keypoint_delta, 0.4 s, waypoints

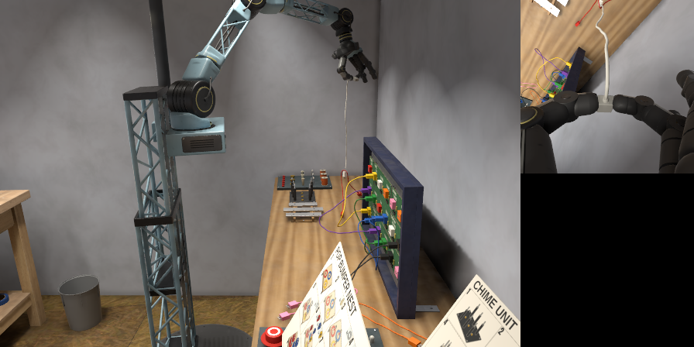R 427 138 1958, 18 96 -23, 85 -3 53, 14, tips 0 -22 157, 30 95 176, 0 16 160, -30 95 176. Base. Camera 753, -1 28 96, 100 5 0

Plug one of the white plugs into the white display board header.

R498446459494506527470508512t500510496i500500500m500484492r500500500 B500500500
